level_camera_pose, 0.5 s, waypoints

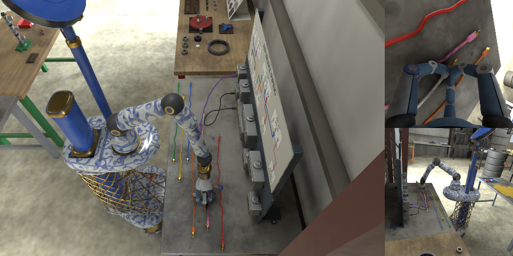R 21 1291 465, -2 79 -61, -87 -32 -38, 7, tips 0 -13 134, 8 4 129, -9 10 135. Base. Camera 1305, -2 81 59, 100 3 0
R505823366498579439413468462007t500500500i500500500m500500500 B500500500

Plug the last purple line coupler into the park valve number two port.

R505823367491578439409468473000t500507495i499500500m507491493
